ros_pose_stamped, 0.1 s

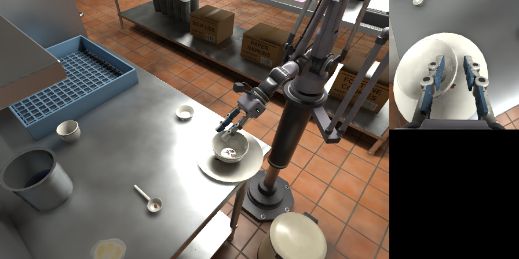R 358 239 63, 71 37 -60, 30 -93 -22, 34. Camera 459 767 655, -1 -67 -74, -100 3 -2
pose: {position: {x: 0.3584, y: 0.2393, z: 0.0630}, orientation: {x: -0.891, y: -0.089, z: -0.413, w: 0.167}}
gripper: {position: 0.0339}

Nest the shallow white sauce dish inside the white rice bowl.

pose: {position: {x: 0.3503, y: 0.2277, z: 0.0855}, orientation: {x: -0.893, y: -0.079, z: -0.410, w: 0.168}}
